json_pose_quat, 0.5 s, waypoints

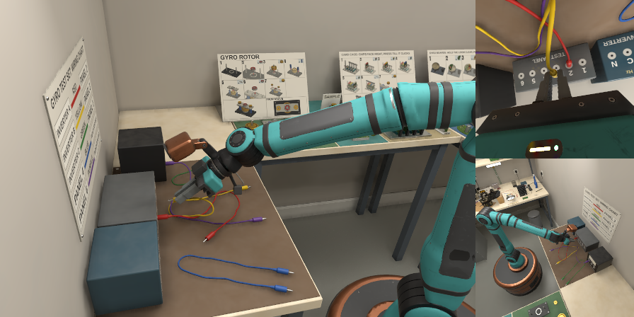R 749 -150 88, 77 15 -62, -18 98 0, 12. Base. Camera 638 604 663, -4 -86 -51, -100 3 4
{"arm": {"position": [0.749, -0.150, 0.088], "rotation": [0.431, -0.083, 0.897, 0.042], "gripper": 0.012}, "base": [0.000, 0.000, 0.000]}

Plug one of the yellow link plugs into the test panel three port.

{"arm": {"position": [0.767, -0.145, 0.062], "rotation": [0.436, -0.092, 0.894, 0.045], "gripper": 0.001}}
